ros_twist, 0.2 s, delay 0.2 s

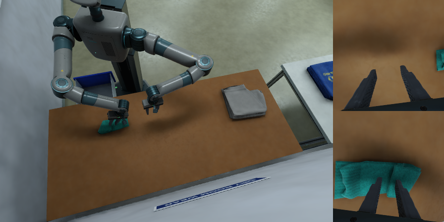R 529 112 861, 22 -42 -88, 41 -78 47, 32. L 413 384 944, 3 -6 -100, 49 -87 7, 57. Base. Camera 847 528 2034, -39 -4 -92, -18 98 4

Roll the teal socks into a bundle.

right_twist: {linear: {x: 0.024, y: -0.052, z: 0.130}, angular: {x: 0.48, y: 0.26, z: -0.02}}
right_gripper: {position: 0.044}
left_twist: {linear: {x: 0.003, y: -0.003, z: -0.002}, angular: {x: 0.00, y: 0.00, z: 0.00}}
left_gripper: {position: 0.057}
cmd_vel: {linear: {x: 0.000, y: 0.000}, angular: {z: 0.00}}
